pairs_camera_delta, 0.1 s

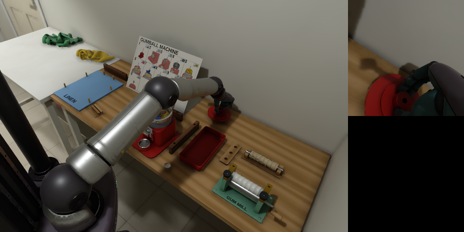R 229 -33 1190, 0 74 67, 69 -49 54, 24, tips 15 26 124, 24 65 125, 6 65 126, -10 41 57, -21 40 52. Base. Camera 823, 0 -74 -67

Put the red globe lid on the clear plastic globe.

position x=+0 y=+0 z=+0 grip=-15 thumb thumb_x=+1 thumb_y=+17 thumb_z=-5 index index_x=-1 index_y=-8 index_z=-3 middle middle_x=-1 middle_y=-9 middle_z=-4 ring ring_x=+0 ring_y=+0 ring_z=+0 little little_x=+0 little_y=+0 little_z=+0 | base forward=+0 left=+0 turn_left=+0.0
